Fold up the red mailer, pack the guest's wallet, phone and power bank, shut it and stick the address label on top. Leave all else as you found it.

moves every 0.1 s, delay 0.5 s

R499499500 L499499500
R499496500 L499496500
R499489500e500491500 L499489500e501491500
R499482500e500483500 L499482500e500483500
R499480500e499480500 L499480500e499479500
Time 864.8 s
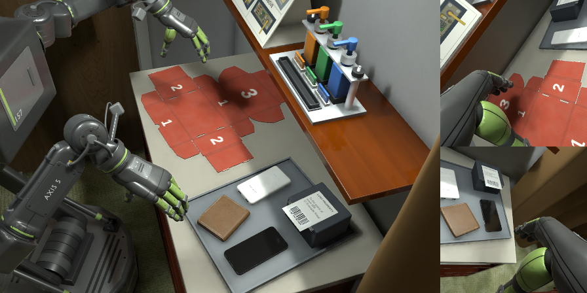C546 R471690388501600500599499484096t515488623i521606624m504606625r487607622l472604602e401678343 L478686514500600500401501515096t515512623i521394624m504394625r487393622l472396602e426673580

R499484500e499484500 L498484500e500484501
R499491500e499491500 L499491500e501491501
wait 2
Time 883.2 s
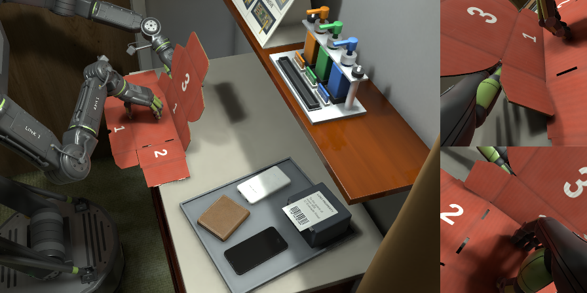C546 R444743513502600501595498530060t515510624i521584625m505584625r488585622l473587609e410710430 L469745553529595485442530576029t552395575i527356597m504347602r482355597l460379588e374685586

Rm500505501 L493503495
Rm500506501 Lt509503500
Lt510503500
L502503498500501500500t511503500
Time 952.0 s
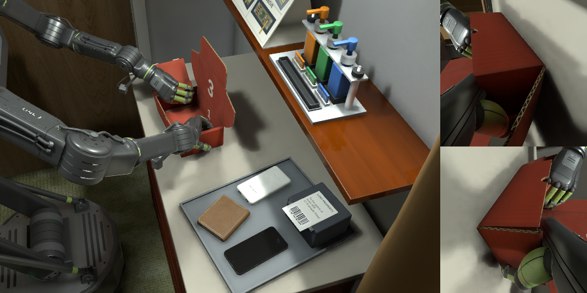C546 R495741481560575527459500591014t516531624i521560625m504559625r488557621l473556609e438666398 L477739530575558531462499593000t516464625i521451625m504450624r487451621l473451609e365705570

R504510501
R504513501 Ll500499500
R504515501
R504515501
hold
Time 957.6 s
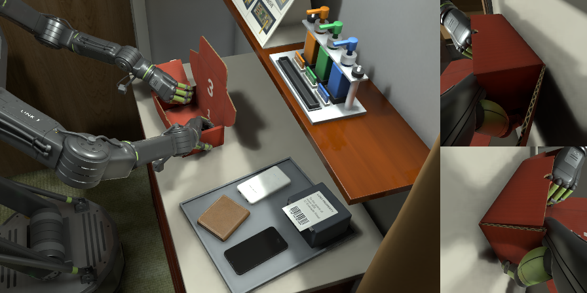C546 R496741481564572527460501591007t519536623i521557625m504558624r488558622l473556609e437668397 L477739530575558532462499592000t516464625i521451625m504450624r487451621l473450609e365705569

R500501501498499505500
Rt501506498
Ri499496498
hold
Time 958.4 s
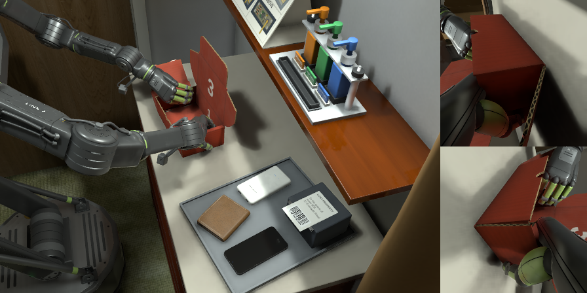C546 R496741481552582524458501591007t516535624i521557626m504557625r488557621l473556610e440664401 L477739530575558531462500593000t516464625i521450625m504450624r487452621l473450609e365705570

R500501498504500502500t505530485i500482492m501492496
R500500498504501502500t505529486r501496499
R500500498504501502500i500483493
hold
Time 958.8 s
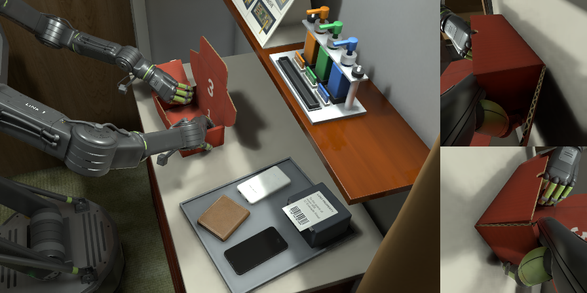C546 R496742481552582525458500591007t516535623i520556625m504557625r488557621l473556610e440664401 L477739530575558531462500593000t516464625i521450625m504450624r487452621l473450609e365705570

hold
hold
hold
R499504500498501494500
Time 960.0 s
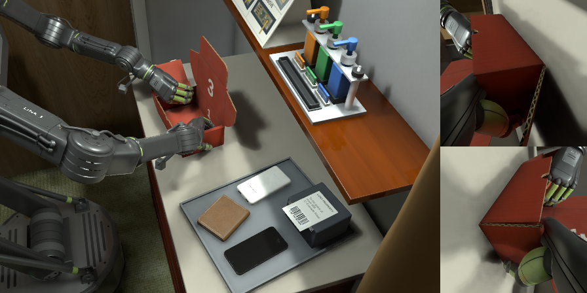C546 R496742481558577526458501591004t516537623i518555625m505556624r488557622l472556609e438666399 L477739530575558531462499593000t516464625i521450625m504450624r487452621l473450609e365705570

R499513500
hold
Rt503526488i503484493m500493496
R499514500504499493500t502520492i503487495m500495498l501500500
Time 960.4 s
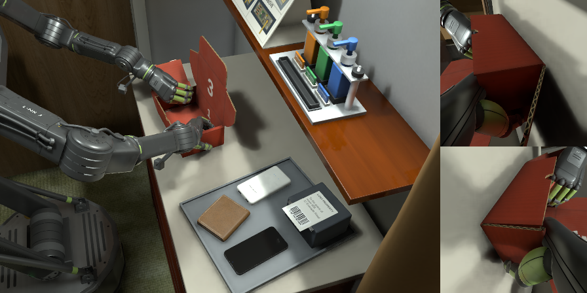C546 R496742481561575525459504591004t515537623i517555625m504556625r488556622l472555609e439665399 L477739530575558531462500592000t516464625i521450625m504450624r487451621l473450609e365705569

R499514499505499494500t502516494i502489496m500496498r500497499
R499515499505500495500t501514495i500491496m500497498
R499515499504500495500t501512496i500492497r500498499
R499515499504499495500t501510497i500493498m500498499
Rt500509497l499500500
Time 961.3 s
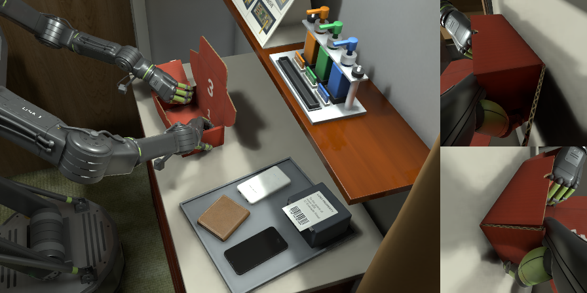C546 R496742481561575526460501591005t516536623i520555625m504557625r487556622l473556609e438667399 L477739530575558531462499592000t516464625i521450625m504450624r487451621l473450609e365705569

R499505500499498501500t503529487i499484493m500493497r501496498 L499501502t506467484i498516493m500507496r502505498l500501500
R498502499499501501500t504530485i499483492m501492496r501495498l501498500 L501500502t503483494i499508497m500503498r501502499
R496501498500505499500t504531485i499482492m501492496 L505500502t500501500i499499500m500499500r500499500l500499500
R493501497501507498500r500496498 L507500503t500503500i500496501m501497501r499497500l500497500
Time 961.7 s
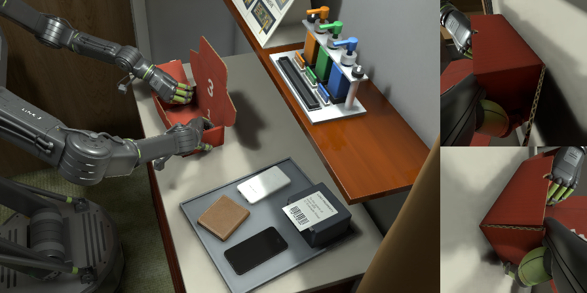C546 R496742481561575527460500591005t516535623i521555625m504556625r487556622l472556609e438667398 L477739530575558531462499592000t516464625i521450625m504450624r487451621l473450609e365705569

R492501497501508499500i502481492l500498499 L508500502t500505500i500492502m500495501r499496500l500495500
R492501497501507499500 L498488499t500510500i500480502m500487501r499486500l499482501
L483469496t499524499i500469499m500476501r499471501l499476501
L468461493i500472498m500474500r500476501l499477501
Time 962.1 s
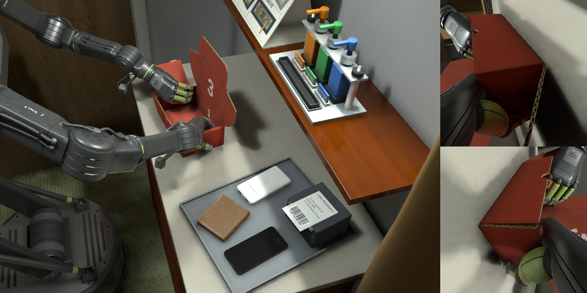C546 R496742481558578524460501591004t515537623i520555625m504556624r488556621l472556609e439665399 L477739530575559531462499592000t517463624i522451625m504451624r488452621l473451609e365705570

L458466490t499514499i500483498m500481500r501485500l500487500
L459476493496498500500t500504500m500490500r501491499l501489499e471508504
L466484498490494500500
L474492502486492500500
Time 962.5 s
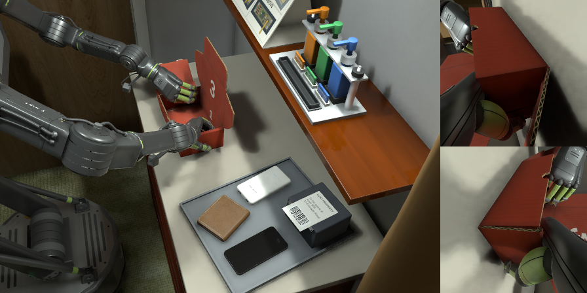C546 R495742480561577519470501595004t515536623i521554625m505556624r487556621l472556609e440660398 L479738531575559531462499593009t516469625i521445627m504445625r487446621l473444609e367704570

L482497505484491500500
L487500506483491500500
L488501506483491500500
L488501506484491500500
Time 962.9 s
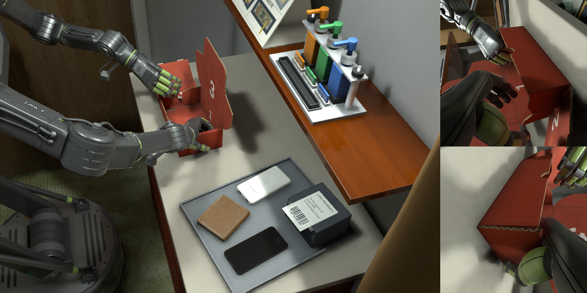C546 R494742479562576519470501596004t516536624i522554625m505555624r487556621l473556609e439660397 L464723527575559530461502592056t515489624i521418625m504419625r487422622l472421610e357706574

L488501506484491500500
L488501506484491500500
L488502507484491500500
L488502507484491500500
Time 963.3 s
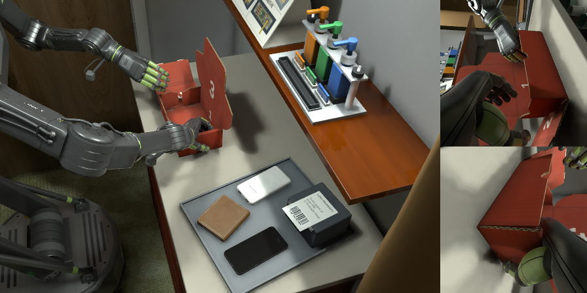C546 R494742479562576519471501596004t516536624i522554625m505555624r487556621l473556609e439660397 L455722528572565526452520585056t515489624i521418625m504418625r487417621l473416609e344710572

L488501506483491500500
L488501506483491500500
L489501507484491500500
L488502507484491500500
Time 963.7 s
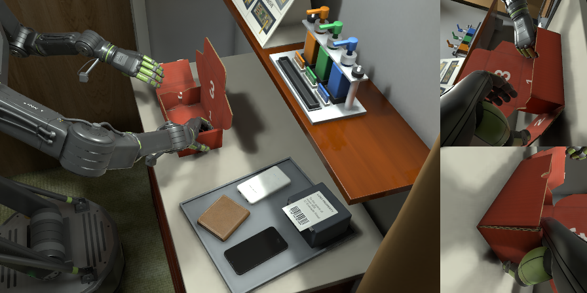C546 R494742479562576519470501596004t516536624i522554625m505555624r487556621l473556609e439660397 L450723531569571517440542568056t515489624i521418625m504418625r487417621l473416609e334713567

L488502506484491500500
L488502506484491500500
L488501507484491500500
L488503509484491500500
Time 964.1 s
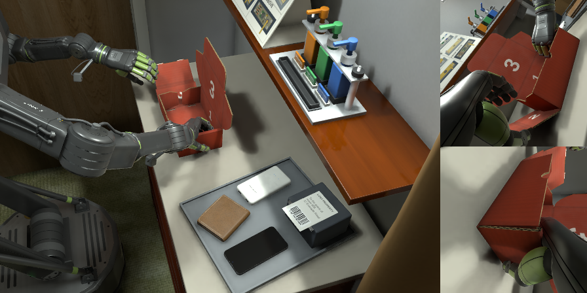C546 R494742479562576519471501596004t516536624i522554625m505555624r487556621l473556609e439660397 L445724533567574507432557547056t515489624i521418625m504418625r487417621l473416609e324715560

L489504512484491500500
L493510521487492500500
L500517533492495500500
L517517531496498501500
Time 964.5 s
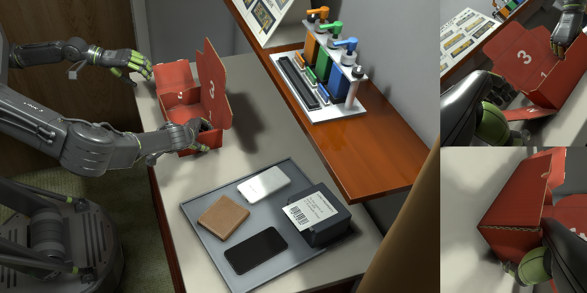C546 R494742479562576519471501596004t516536624i522554625m505555624r487556621l473556609e439661398 L440725535567574498428566522056t515489624i521418625m504418625r487417621l473416609e316716552

L537510518498500502500
Rt503532484i497482491m500493497r501497499l501498500 L536504506500500502500
L517500500
hold
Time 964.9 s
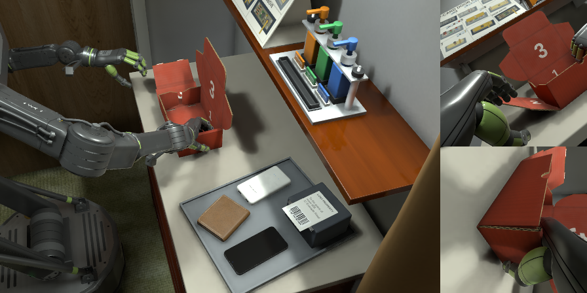C546 R494742479562576519470501596004t516536624i522554625m505555624r487556621l473556609e439661398 L435727541568573489427568497056t515489624i521418625m504418625r487417621l473416609e310716547

L499499499i500499500
hold
L500501506500502503500
L502502515500504508500e509493524
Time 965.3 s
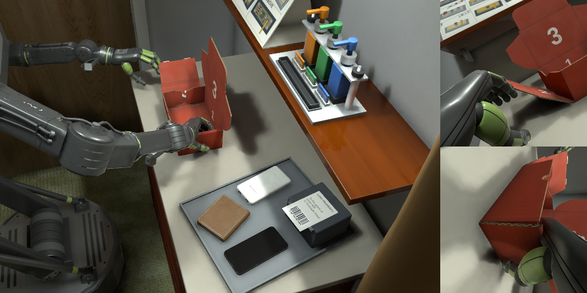C546 R494741480562576518471501596004t517536624i523554625m505555624r488555621l473555609e440660398 L446733550567573487426567493056t515489624i521419625m504418625r487417621l473416609e321716556

L509499513501504506500
L519494502503504497500
L524489491505504489500
L522486484507504485500
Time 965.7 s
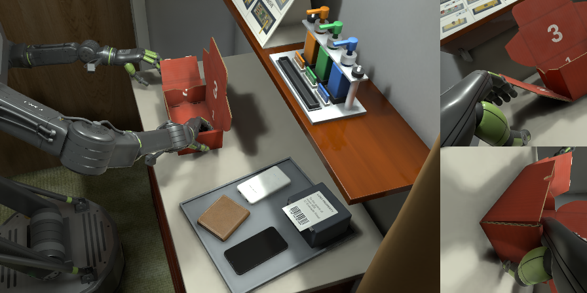C546 R494741480562577518471501596004t517536623i522555625m504555624r488555621l474554609e440660398 L448733550566574488425566493056t515489624i521418625m504418625r487417621l473416609e322717555

L519484481507504484500
L518485481507504483500
Rt501531484i498480490r500499500l499499500 L521486480507507485500
L524488477506511489500
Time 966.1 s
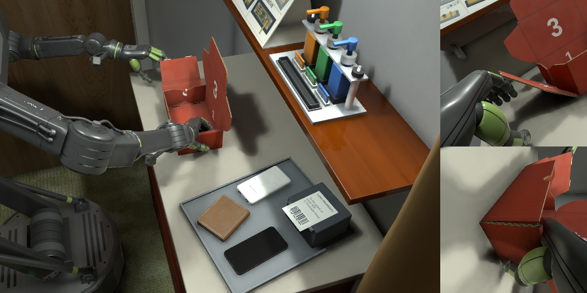C546 R494742480562577518471501596004t517536623i522555625m504555624r488555621l474554609e440660398 L452733554562577485422563499056t515489624i521418625m504418625r487417621l473416609e328714564

L523491478506515493500
L519494481506517497500
Ri501480491r500498500l500499500 L514497485505518500500
L510500487505518501500
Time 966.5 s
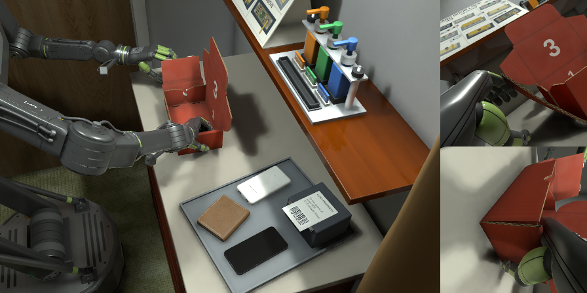C546 R494741480562577518471501596004t517536623i522555625m504555624r488555621l474554609e440660398 L462726547578562489439579510056t515489624i521418625m504418625r487417621l473416609e336713567

L507502489506518502500
L506503490507517503500
Rt502531485r500497499l501498499 L506504490509517504500
L505505490510516505500
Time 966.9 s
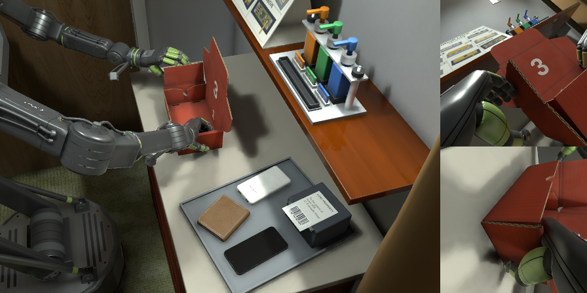C546 R494742479561577518471501596003t516537623i519555625m504555624r488555621l473553609e440660398 L473722538581554478453583529056t515489624i521418625m504418625r487417621l473416609e353702581

L505505490511515505500
L505506491512515505500i501499501
L505507492513514506500
L504508493514512506500i501500500
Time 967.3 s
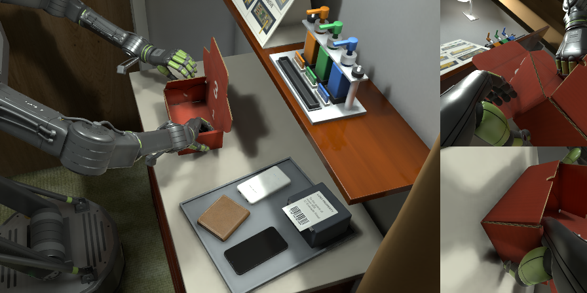C546 R494742479561577518471501596003t516537623i519555625m504555624r488554622l472553609e440660398 L477723533572558463461579548056t515489624i520418625m504418625r487417621l473416609e369685589

L504509494515510506500i501500500
L503509494515509506500t500498500i501499500m500501500r500501500l500501500
L502509495514506504500t500496500i500501500r500506500l500505500
L501508496513501501500t500492500i500503500m500502500
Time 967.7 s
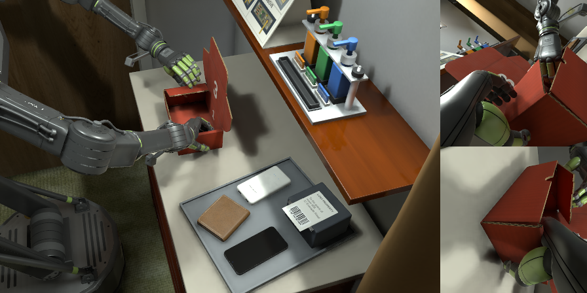C546 R494742479561577518471501596004t516537623i519555625m504555624r488554622l473552609e440660398 L479725530559569458469567567057t515489624i520417625m504418625r487417621l473416609e383672587

L499507496512498499500
L499506496512498498500t500493500i500504500m500503500r500503500l500502500
L499507496511499498500t500493500i500504500l500503500
L499509496511499499500t500493499m500503500r500503500
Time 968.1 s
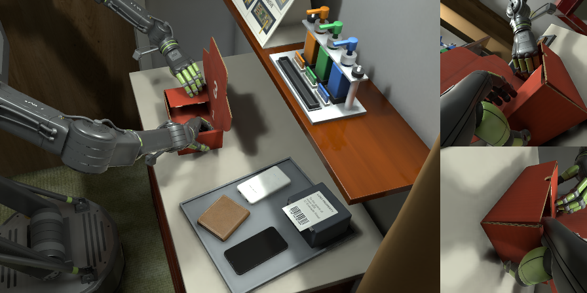C546 R494742479561577518471502596004t516537623i519555625m504555624r488554622l472553609e440659398 L481729528545582465476549584056t515489624i521417626m504418625r487417621l473416609e394663581

L499509497511499500500t501492499i500503500m500503500r500503500l500503500
L498510497511500501500t501493499i500503500m500503500r500503500l500503500
Rl502499500 L498510497510500501500t502492499i500504499m500503499r500503500l500503500
L498509497509500500500t502492499i500505499m500503499r500503500l500503500
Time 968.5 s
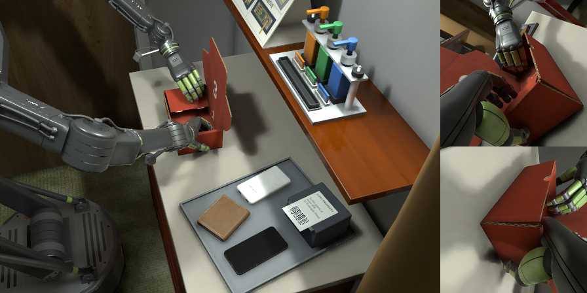C546 R494742480561577517471502596004t515536623i519555625m504555624r487554622l472553609e440659398 L481733528545587479476534591051t515485625i521420625m504420625r487423621l473420609e397657580

L497509498509500500500t503490499i500505500m500503500
L497509499508500500500t503490499i500504500m500503500r500502500
L497508499506500500500t503489498i500504500m500503500r500502500l499502500
L497505500t502488498i500505500m500504500r500503500l499503500
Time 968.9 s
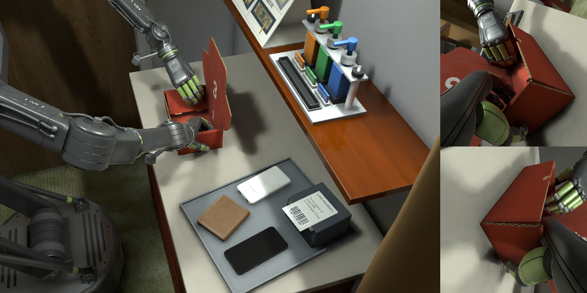C546 R494742480561577517471502596004t515536623i519554625m504555624r487554622l472553609e440659399 L481736528546589497474517595042t514480624i521424625m504424625r487426621l473424609e400653577

L497502500500500499500t502488497i500506499m500504499l500503500
L497502501t503488498i500507499m500504500r500503500l500503500
L497502501498500499500t503488497i500508498m500504499r500503500l500503500
L497502501497501499500t503488497i500510498
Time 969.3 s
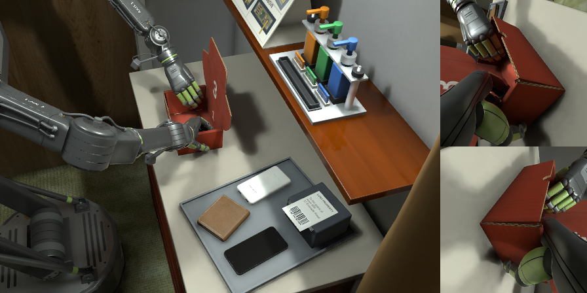C546 R494742480561577517471502596004t515536623i519555625m504555624r487554622l473554609e440658399 L480739529546588508474505596034t514477624i520428625m504427625r487429621l473427609e403649573

L497502501496500499500t503487497i500512498m500505499r500502500l500503500
L497501502496500498500t504486496i500512497
Rl500498499 L497501502496500498500t504485496i500514497m500506499r500502500
L498501503496500499500t505483495i500515496m500507498r500503500l500501500
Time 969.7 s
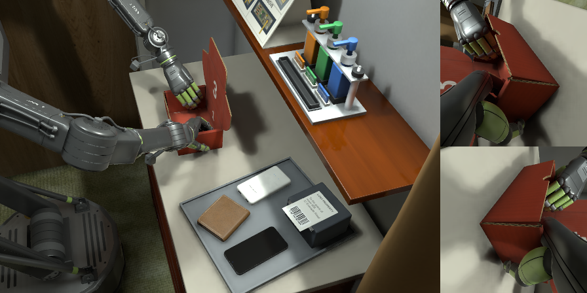C546 R494742480561577517471502596004t515536623i519555625m504555624r487554622l473554609e440658399 L480740530547587511474502596024t514470623i520430625m504432624r487432621l473430609e402649573

L498501502497500499500t505483495i500516496m500508498r501504499l500501500
Lt505482494i499517495m500509497r501505498l500502500
Lt505481494
Lt505480493i499518495m500509497
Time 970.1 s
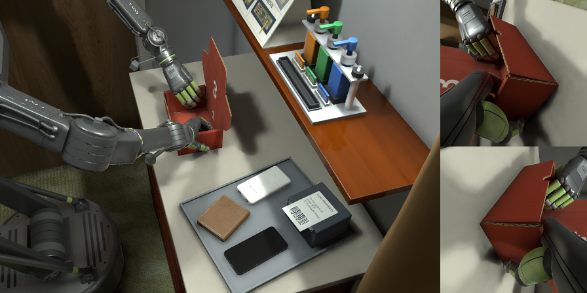C546 R494742480561577517471502596004t515536623i519555625m504555624r487554622l473554610e440658399 L480740530549587508474506596023t514469623i521430625m504432625r487434622l472433609e400652577

Lt506478492m500510496
L498501501497499500500t506477491i500519494l500501500
L498500502494499499500
L498499502493499498500t507475491i500520494m501511496
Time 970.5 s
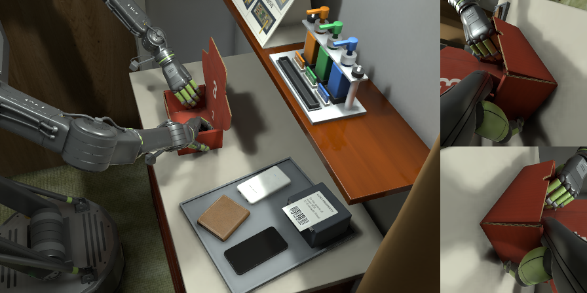C546 R494742480561577517471502596004t515536623i519555625m504555624r487554622l473554609e440658399 L479740531551586504475511596020t514467623i521431625m504433625r488435622l472435609e398655579

L498498502492499498500
L498498501492499498500t507474489i499519493
L498497500492499498500m500510495r500506498l500503499
L498497498492500498500t507475489i499514494m500509496l500504499
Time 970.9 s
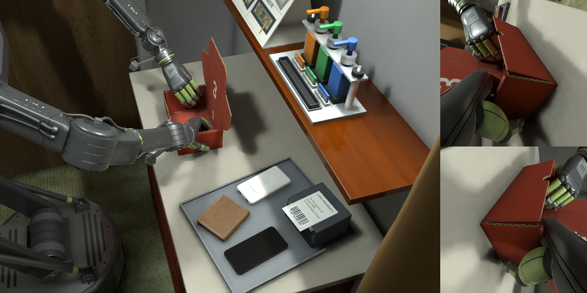C546 R494742480561577517471502596004t515536623i519555625m504555624r487554622l473554609e440658399 L479740531551586504475511596020t514467623i520432625m504433625r488436621l473436609e397655579

L499497497492500498500t506477490i499510497m500507498r500504499l500506499
L499496497494499498500i499508498m500505499r500504499
hold
L500497498t507476489r500505499
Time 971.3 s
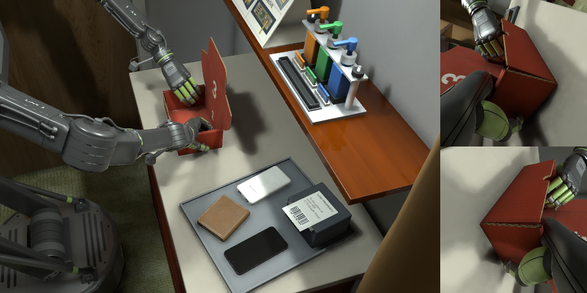C546 R494742480561577517471502596004t515536623i519555625m504555624r487554622l473554609e440659398 L479740532553585495474521594010t515463622i522439624m505438624r488437621l473436609e393661582

Li500507497
hold
L500498497501499499500m500505498r501506498
L500499497508499498500
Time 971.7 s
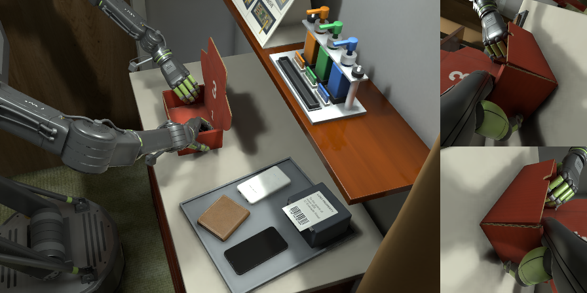C546 R494742480561577518470502596004t515536623i519555625m504555624r487554622l473553609e440659398 L478740532555583488475530592005t515463622i521444623m505441623r488438621l473434610e390666584

L500500496513499498500t507476490l499507499
L500501496514499498500
L500502497514499498500m500505497r500505498l500505499
L500502497515499498500m500506497l501505499
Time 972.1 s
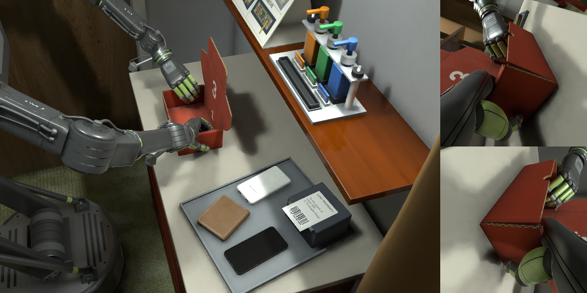C546 R494742479561577518470502596004t515536623i519555625m504555624r487554622l473553609e440659398 L479740532555583488475530592005t515463622i521444623m505441623r487438621l473434610e390666584

L500502497512499498500l501503499
Lt505476489i499511496m500508497l501503500
hold
Lt504475489l500500501
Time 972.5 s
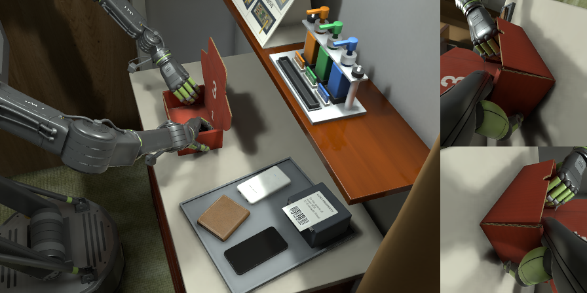C546 R494742479561577518471502596004t515536623i519554625m504555624r487554622l473554609e440659398 L479740532556583503474514596004t516462622i521443623m504441623r488440621l472438609e394659582

Ll500501500
L500504500501500497500t504480492i500507498m501506497r500502500
L501508500502500492500t503484494i500505499m501505498r500501500l500501500
L501510500502499491500t503487496i500503500m500504499
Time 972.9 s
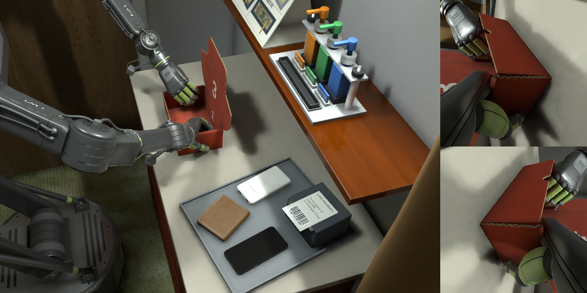C546 R494742479561577517471502596004t515536623i519554625m504555624r487554622l473554609e440659398 L479740532558580517473499596004t517462622i521443623m504442623r488442620l473442608e398653579

L501511500502499494500t501486495i500505499m500501500l500499500
L502513500502500496500t500488496i500504499r500501500
L502514500502501496500t500489496m500501500
L501515501502501496500t500489497i500503499r500500501
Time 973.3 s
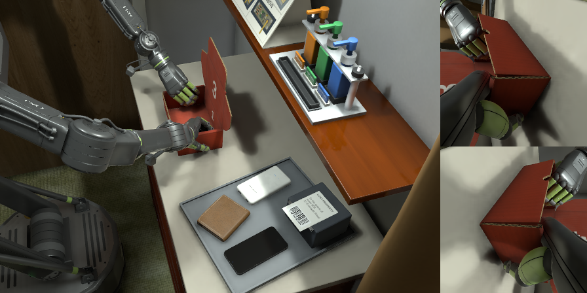C546 R494742479561577517471502596004t515536623i519554625m504555624r487554622l473554609e440659398 L479740532559579517474499596004t516462623i520443623m504443623r488442620l472443609e398654579

Lt501490497i500502499l500501500
Lm500501500r500501500
L501513501501501496500t501491497
Lr500502499
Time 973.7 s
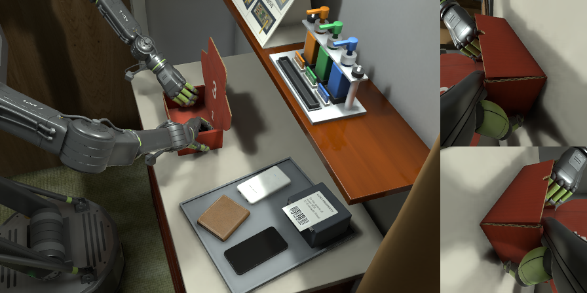C546 R494742479562577517471502596004t515536623i519554625m504555624r487555622l473554609e440660399 L479741532565573519472500596005t516463623i521443624m505443623r487442621l472442609e395660581

hold
R498502500501499500500 L500509500502501497500t502482493i499507498m500503499r501503499
R499503500499500501500 L499503500501500499500t504472486i499512495m500506497r501504499
R499506500499500499500 L499500500500500499500t504471486i499513495
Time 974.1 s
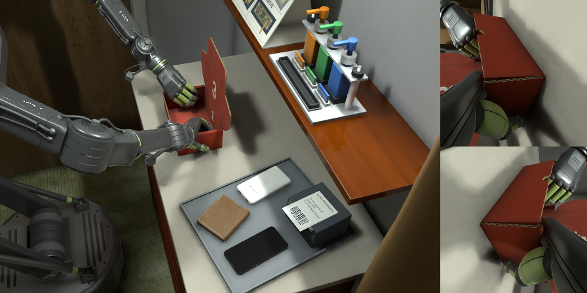C546 R494742479561577517471502596004t515536623i519554625m504555624r487555622l473554609e440659399 L479741532565573519472500596005t515463623i521443624m504442624r487442622l472442609e395660581

R499508499500499497500 Li500514494m500507497l501501500
R498511499500499497500t504531485i500482492r501495498 Lr500505498l501502499
R499514499499500496500
R498515499 Ll500502499
